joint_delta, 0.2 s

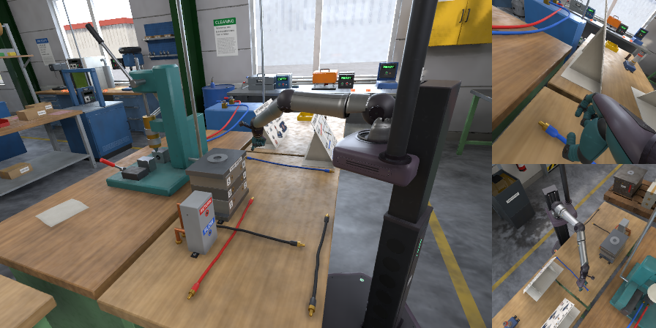R joints -13 88 -42 43 17 32 75, 796 -85 66, 20 14 -97, 42 -91 -5, 19, tips 17 23 107, 17 71 107, 6 44 74, -10 40 66, -22 39 59. Torso joints 861. Base. Camera -277 968 664, 67 -61 -42, -69 -72 -6

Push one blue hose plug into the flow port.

R480578425404494561654499t500499500m500500500r500500499l500500500 B500500500
